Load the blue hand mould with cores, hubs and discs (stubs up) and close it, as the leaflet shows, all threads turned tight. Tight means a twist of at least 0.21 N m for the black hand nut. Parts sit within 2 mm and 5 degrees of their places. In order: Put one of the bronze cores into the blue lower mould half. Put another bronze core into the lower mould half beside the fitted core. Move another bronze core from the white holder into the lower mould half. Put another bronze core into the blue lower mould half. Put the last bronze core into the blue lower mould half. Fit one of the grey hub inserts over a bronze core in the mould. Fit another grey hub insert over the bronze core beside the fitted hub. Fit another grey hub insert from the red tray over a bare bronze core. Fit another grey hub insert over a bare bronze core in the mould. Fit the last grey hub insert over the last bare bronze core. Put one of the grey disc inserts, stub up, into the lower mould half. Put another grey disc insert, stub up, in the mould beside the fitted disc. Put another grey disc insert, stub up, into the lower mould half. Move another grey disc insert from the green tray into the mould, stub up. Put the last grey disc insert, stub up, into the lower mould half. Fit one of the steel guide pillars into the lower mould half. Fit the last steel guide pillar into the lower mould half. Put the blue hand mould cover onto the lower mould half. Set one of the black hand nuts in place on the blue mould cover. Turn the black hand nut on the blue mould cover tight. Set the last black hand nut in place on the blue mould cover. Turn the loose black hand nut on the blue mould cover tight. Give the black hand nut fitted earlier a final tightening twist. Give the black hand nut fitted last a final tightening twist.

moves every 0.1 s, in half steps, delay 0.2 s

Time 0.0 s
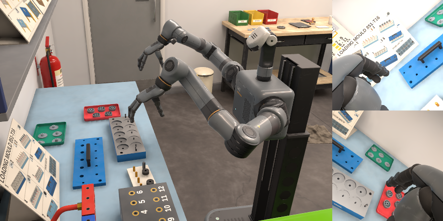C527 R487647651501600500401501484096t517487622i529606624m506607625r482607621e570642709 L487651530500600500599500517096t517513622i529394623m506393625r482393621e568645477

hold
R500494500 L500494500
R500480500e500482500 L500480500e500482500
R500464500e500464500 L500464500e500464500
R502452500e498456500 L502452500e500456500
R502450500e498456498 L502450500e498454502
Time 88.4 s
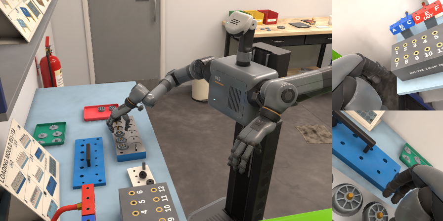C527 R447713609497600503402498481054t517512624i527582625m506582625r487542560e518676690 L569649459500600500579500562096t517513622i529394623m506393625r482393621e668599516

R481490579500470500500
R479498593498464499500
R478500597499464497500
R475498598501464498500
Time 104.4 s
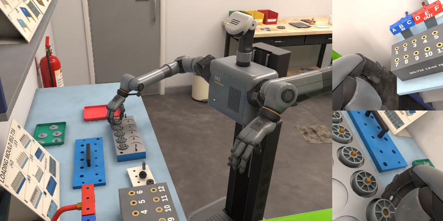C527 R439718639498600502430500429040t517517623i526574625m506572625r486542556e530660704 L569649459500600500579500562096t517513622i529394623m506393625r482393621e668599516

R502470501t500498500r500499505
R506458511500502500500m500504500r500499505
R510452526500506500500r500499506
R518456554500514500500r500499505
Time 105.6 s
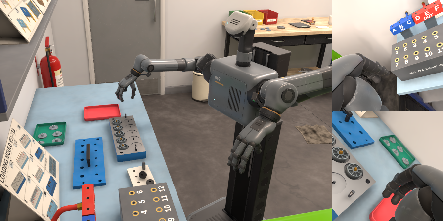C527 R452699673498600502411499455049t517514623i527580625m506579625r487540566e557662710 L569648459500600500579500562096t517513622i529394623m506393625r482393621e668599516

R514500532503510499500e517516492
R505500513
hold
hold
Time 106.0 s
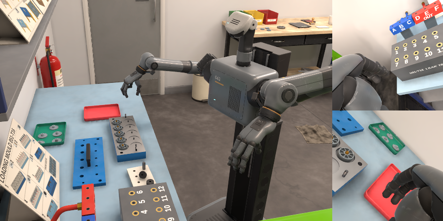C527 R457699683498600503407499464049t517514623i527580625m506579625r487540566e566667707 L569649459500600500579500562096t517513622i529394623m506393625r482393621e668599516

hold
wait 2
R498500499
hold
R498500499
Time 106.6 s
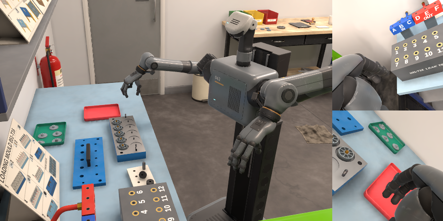C527 R457699683498600503407500464049t517514623i527580625m506579625r487540566e566667707 L569648459500600500579500562096t517513622i529394623m506393625r482393621e668599516

hold
hold
hold
B503500506
B507500516
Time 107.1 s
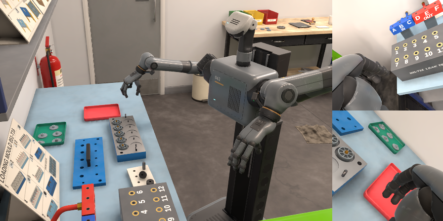C527 R457699683498600503407500464049t517514623i527580625m506579625r487540566e565667707 L569648459500600500579500562096t517513622i529394623m506393625r482393621e668599516

B512500529
R498502495 L500502496 B517501541
R498500495 B522501550
R498500495 B525501558
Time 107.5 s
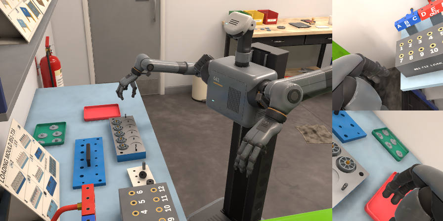C527 R449699672498600502409499458049t517514623i527580625m506579625r487540566e558667704 L574648456500600500575500566096t517513622i529394623m506393625r482393621e669599518

B528502563
B531502571
R500498497 B533502574
L501502498 B534502576
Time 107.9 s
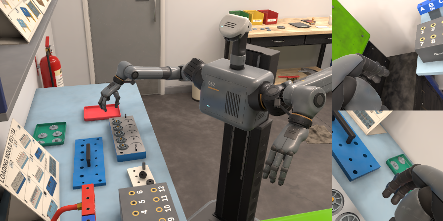C527 R430699635498600502418499442049t517514623i527580625m506579625r487540566e533667688 L593648446500600500561500579096t517513622i529394623m506393625r482393621e674599524

B534503577
B534503577
B533502572
B530502566
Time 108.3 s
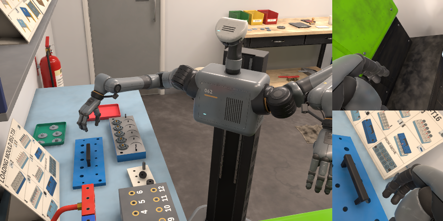C527 R415699584497600502434500425049t517514623i527580625m506579625r487540566e503667661 L619649438500600500541500591096t517513622i529394623m506393625r482393621e679599534

B527502561
L501498502 B524502555
R500500504 B521501544
B516501534
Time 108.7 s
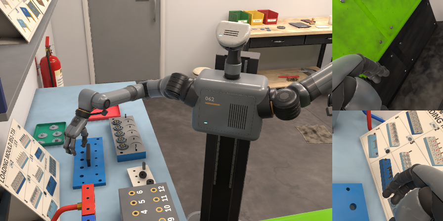C527 R413699538497600501451500413049t517514623i527580625m506579625r487540567e482667630 L641649437500600500522500598096t517513622i529394623m506393625r482393621e681599543

L498500501 B511501524
R500498504 B506501514
R500498506 L497498503 B500501507
B492501510
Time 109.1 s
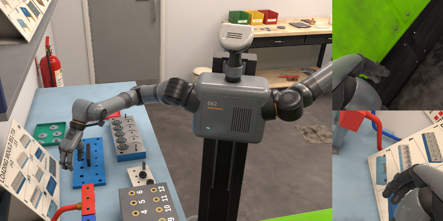C527 R415699516497600501460500409049t517514623i527580625m506579625r487540567e474667612 L652649437500600500512500599096t517513622i529394623m506393625r482393621e681599548

B483500522
R501498502 L505498507 B474500538
B466499551
R503496503 B459498560
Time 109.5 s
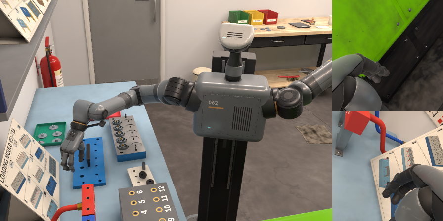C527 R417699515497600501463500407049t517514623i527580625m506579625r487540567e474667612 L657649445500600501509499600096t517513622i529394623m506393625r482393621e682599554

R502498501 B452497567
L501498504 B447496572
B444496576
R498500502 B443495579
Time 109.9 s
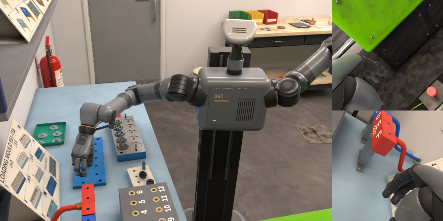C527 R431699507497600500480500402049t517514623i527580625m506579625r487540567e469667612 L679649481500600501491499600096t517513622i529394623m506393625r482393621e684599589

B442495579
B442495576
B445496570
L496498500 B449496565
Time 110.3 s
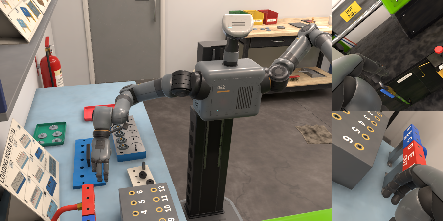C527 R450699500497600499504500400049t517514623i527580625m506579625r487540567e462667611 L698649534500600500467500595096t517513622i529394623m506393625r482393621e677599640

B455496559
B461497550
B469498537
R499502498 L500502494 B477498525
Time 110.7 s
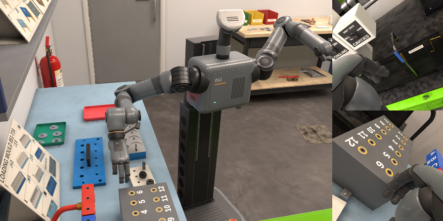C527 R467699499497600499524499403049t517514623i527580625m506579625r487540567e457667610 L703648582500600500449500586096t517513622i529394623m506393625r482393621e661599683

B486499516
R499502497 L501502492 B494499505
B493499499
B482499496
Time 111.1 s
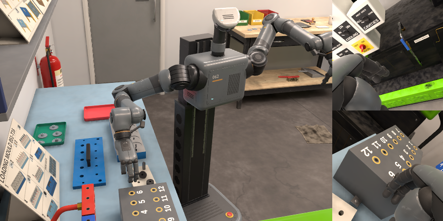C527 R472699500497600498531499405049t517514623i527580625m506579625r487540567e454667609 L702648599500600500443500582096t517513622i529394623m506393625r482393621e651599701

L499498504 B469499492
B458499486
B449500482
B442500479
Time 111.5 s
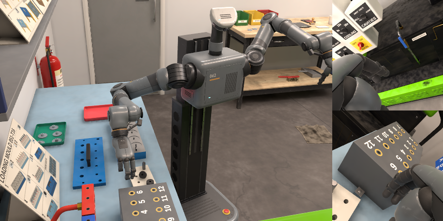C527 R467699508497600499530500405049t517514623i527580625m506579625r487540567e450667616 L698649605500600501444499583096t517513622i529394623m506393625r482393621e648599707

R498500499 L499500497 B439501478
B438501478
B439502479
B442502481
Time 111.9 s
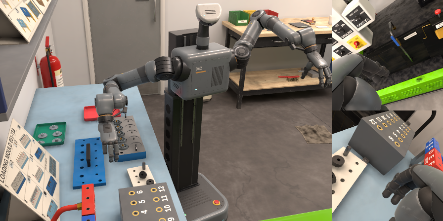C527 R447699536497600499525500403049t517514623i527580625m506579625r487540567e437667643 L683648621500600500448500585096t517513622i529394623m506393625r482393621e638599724

R502500501 L502502501 B449501483
B458501488
R505502495500500500500 B468501490
R504502493 B480501492
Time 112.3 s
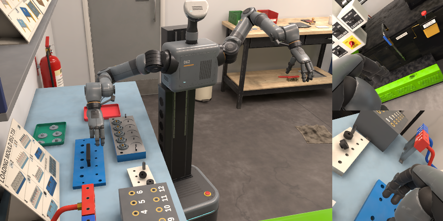C527 R430699563497600498521499402049t517514623i527580625m506579625r487540567e425667671 L669648638500600500452500588096t517513622i529394623m506393625r482393621e630599742

B492501497
hold
B499501502
L502500498 B498501502
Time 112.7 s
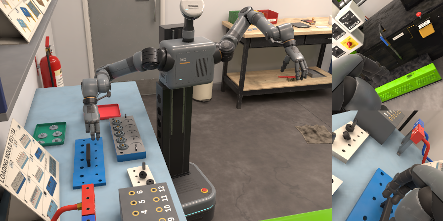C527 R425699572497600498519499402049t517514623i527580625m506579625r487540567e421667683 L665648642500600500454500589096t517513622i529394623m506393625r482393621e627599749

B497501501
B496501501
B495501500
B494501499
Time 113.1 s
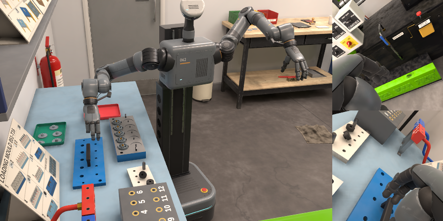C527 R425699572497600499519499402049t517514623i527580625m506579625r487540567e421667683 L665648642500600500454500589096t517513622i529394623m506393625r482393621e627599749

B493501498
B493501498
B492501498
B491501498
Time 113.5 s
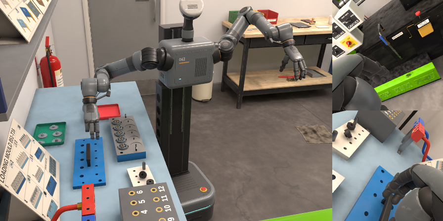C527 R423699575497600499518499402049t517514623i527580625m506579625r487540567e419667686 L664649644500600500454500589096t517513622i529394623m506393625r482393621e626599752

B491501498
B491501499
B490501499
B490501498
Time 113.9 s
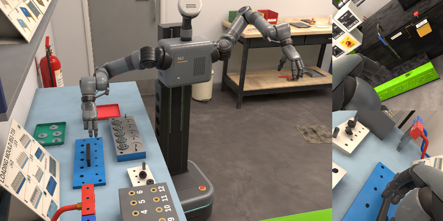C527 R421699580497600499518499402049t517514623i527580625m506579625r487540567e418667690 L662648647500600500455500589096t517513622i529394623m506393625r482393621e625599754

B490501498
B490501498
B489501498
B489501498
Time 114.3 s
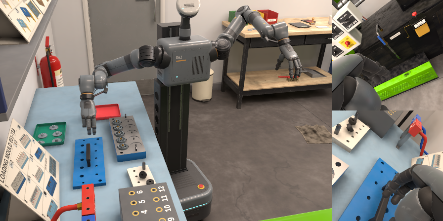C527 R418699585497600499517499401049t517514623i527580625m506579625r487540567e416667695 L660648650500600500455500589096t517513622i529394623m506393625r482393621e624599758

B490501499
B490501499
B490501498
B490501498
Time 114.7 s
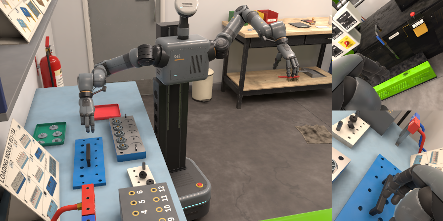C527 R415699590497600499516499401049t517514623i527580625m506579625r487540567e414667701 L658648653500600500456500590096t517513622i529394623m506393625r482393621e622599761

B491501499
B491501499
B492501498
B492501498
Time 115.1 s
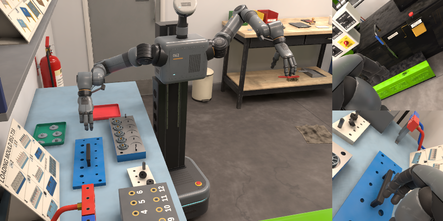C527 R413699595497600499515499401049t517514623i527580625m506579625r487540567e413667705 L656648656500600500457500590096t517513622i529394623m506393625r482393621e621599764

B493501498
B494501499
B495501499
B495501498
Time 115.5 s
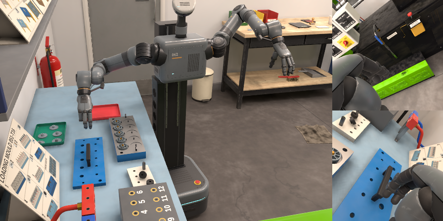C527 R411699598497600499515499401049t517514623i527580625m506579625r487540567e411667709 L654648659500600500457500590096t517513622i529394623m506393625r482393621e620599767

B496501498
B497501499
hold
B499501499
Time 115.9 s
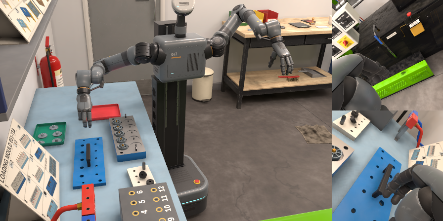C527 R410699600497600499515499401049t517514623i527580625m506579625r487540567e410667712 L653648660500600500457500590096t517513622i529394623m506393625r482393621e619599769

hold
hold
hold
B500500500
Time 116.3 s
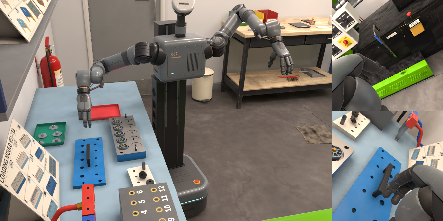C527 R410699601497600499515499401049t517514623i527580625m506579625r487540567e410667712 L653648660500600500457500590096t517513622i529394623m506393625r482393621e619599769

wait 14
E493500
E471498
E438495
E406493
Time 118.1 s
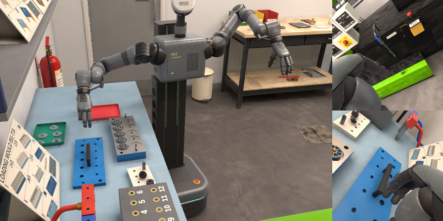C527 R410699601497600499515499401049t517514623i527580625m506579625r487540567e410667712 L653648660500600500457500590096t517513622i529394623m506393625r482393621e619599769

E386492
E383491
E398492
E429495
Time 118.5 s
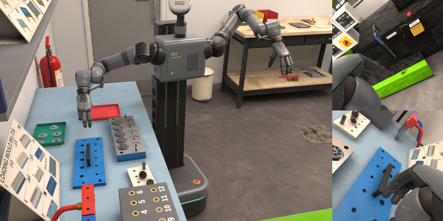C527 R410699601497600499515499401049t517514623i527580625m506579625r487540567e410667712 L653648660500600500457500590096t517513622i529394623m506393625r482393621e619599769

hold
hold
hold
hold
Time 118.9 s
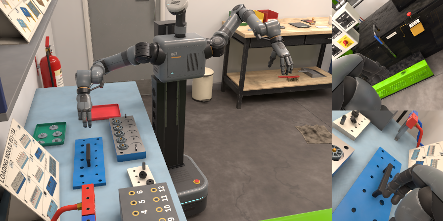C527 R410699601497600499515499401049t517514623i527580625m506579625r487540567e410667712 L653648660500600500457500590096t517513622i529394623m506393625r482393621e619599769

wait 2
Rt500501500i500499500m500499500
R495500499500504500500t500505500i500495500m500495500
R489500497500510500500
R478500495500518500500t500505500i500495500m500495500
R467500492500526500500t500504500i500495500m500496500
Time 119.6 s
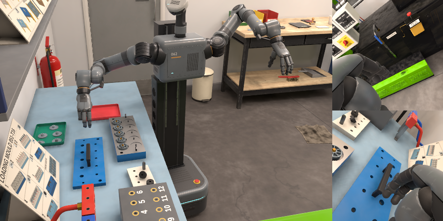C527 R410699601497600499513499401047t517515623i526578625m506578625r487540567e410667712 L653648660500600500457500590096t517513622i529394623m506393625r482393621e619599769

R460500489502532499500t500499500i500499500m500499500
R458500488502534499500t500504500i500498500m500498500r500500499
R456500489500536500500t500501500r500500501
R454502490500536500500t500502500r500500501
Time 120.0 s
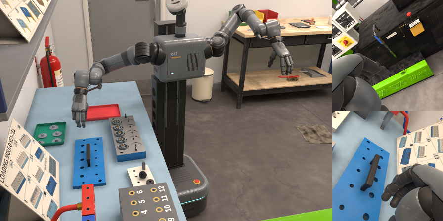C527 R403699599497600500495500400036t517520624i526572625m506573625r487540567e410668710 L653648660500600500457500590096t517513622i529394623m506393625r482393621e619599769

R455504492500536500500t500506499i500496499m500496499r500500499
R454506493500536500500t500501500i500499500m500500499r500500499
R454508493500536500500m500501500r500500499
R454510493500536500500i500502501r500500501
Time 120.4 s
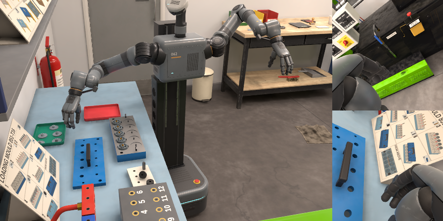C527 R393700597498600501468500405032t517522623i526571624m506571625r487540567e410669707 L653648660500600500457500590096t517513622i529394623m506393625r482393621e619599769

R452512494500534500500i500501500
R453512496499534498500t500499500e496500479
R454516498500536500500
R451516497500536500500
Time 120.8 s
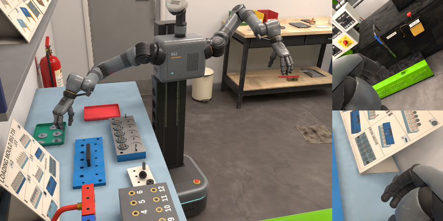C527 R382702595499600501443501418033t517523623i526571625m506572624r487540567e410671702 L653648660500600500457500590096t517513622i529394623m506393625r482393621e619599769

R450516498500536500500
R451518500500536500500
R452520501500536500500
R452522501499536498500
